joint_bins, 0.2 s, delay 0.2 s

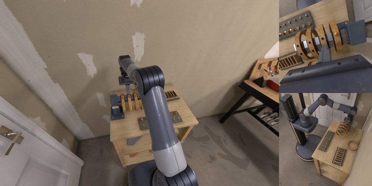R joints -12 51 46 2 94 11, 594 125 194, -21 -1 -98, -3 100 0, 0. Torso joints 539. Base. Head -10 43. Camera 24 140 711, 72 -12 -68, -17 -99 0

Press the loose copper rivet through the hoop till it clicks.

128 128 129 128 127 128 0 128 128 128 128 128 128
